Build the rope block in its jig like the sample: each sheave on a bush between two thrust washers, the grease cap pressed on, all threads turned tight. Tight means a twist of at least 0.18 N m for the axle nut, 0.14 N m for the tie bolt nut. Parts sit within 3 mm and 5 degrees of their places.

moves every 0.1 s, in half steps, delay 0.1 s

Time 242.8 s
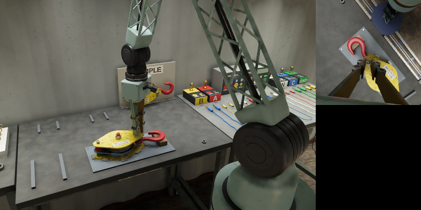C526 R479649491499600501458500409019e512457453

hold
R500500500499502498514
R500498500500502500500
hold
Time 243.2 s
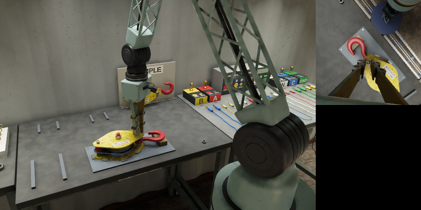C526 R479649491500600500458500409021e512458453

R503494501
R509480501500500500500
R518466502500494500500
R529464504500468500500
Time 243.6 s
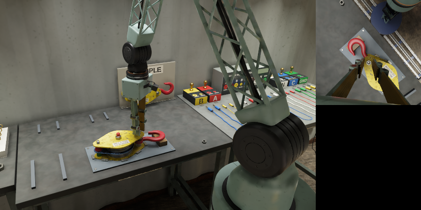C526 R482644491500600500461500408033e515455451

R539474507500442500500
R552484508499430498500
R563488508499430498500
R574496510499430498500
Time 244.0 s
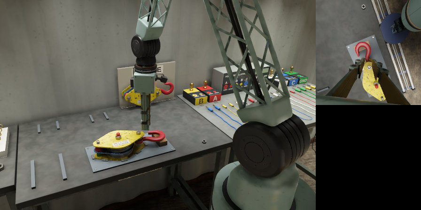C526 R491641493499600500503500400033e523451449

R582502512500432500500
R579504511501432497500
R573504511501432497500
R567506509500432496500
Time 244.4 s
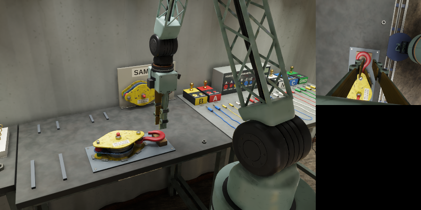C526 R507641495498600500550501414033e533450452

R570506510501432497500
R574508510501432497500
R582508512501434497500
R583510511500436496500
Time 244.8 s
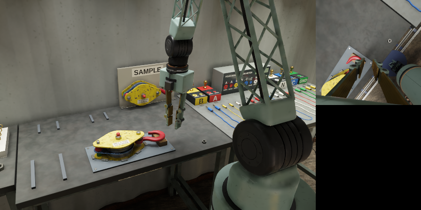C526 R523643497498600500585501447033e541449455

R582512512502436495500
R577514511502434495500
R572516509500434496500
R566518509500432496500
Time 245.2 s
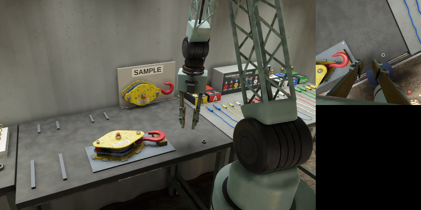C526 R539646499499600500600501492033e550450460

R559520510501432497500
R552522508501430497500
R547524506501430497500
R541532506500440496500
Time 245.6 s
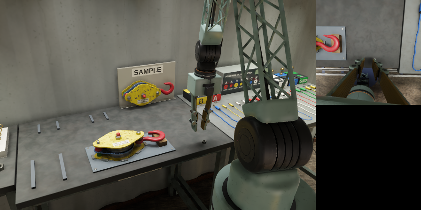C526 R550650501498600500591502541033e557453466

R536538504500454496500
R523538504501474497500
R511532502501490497500
R504518500
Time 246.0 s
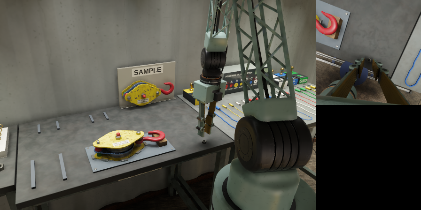C526 R555658502499600499580501560033e559458475

hold
hold
hold
hold
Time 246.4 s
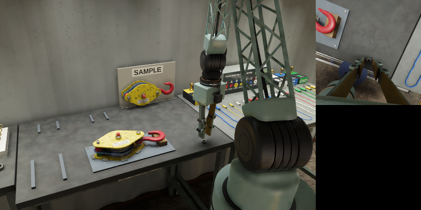C526 R555658502500600500580500560033e559459476

hold
hold
R501514502
R503530501500502500500
R503540501
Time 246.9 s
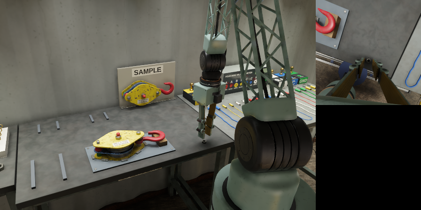C526 R555660502500600500580500560033e558461479

R502536499
R500526500
R500518500
R499508498
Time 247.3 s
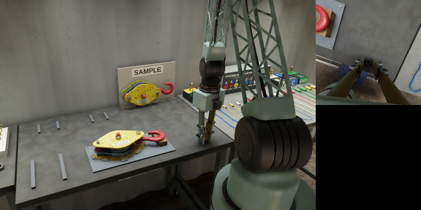C526 R556667502500600500581500559033e558466485

hold
R500500500
hold
hold
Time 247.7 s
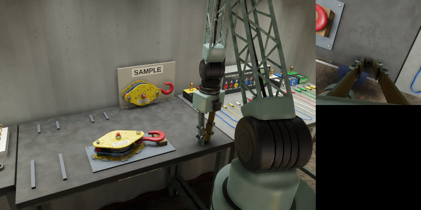C526 R556668502500600500581500559033e558466485

hold
R500500500500500500474
hold
hold
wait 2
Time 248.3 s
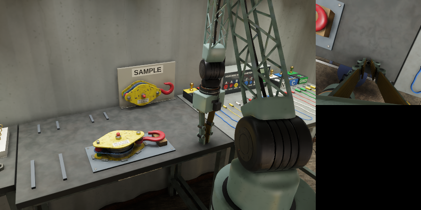C526 R556668502500600500581500559018e558466485

hold
R500488500
R500466500
R499434498
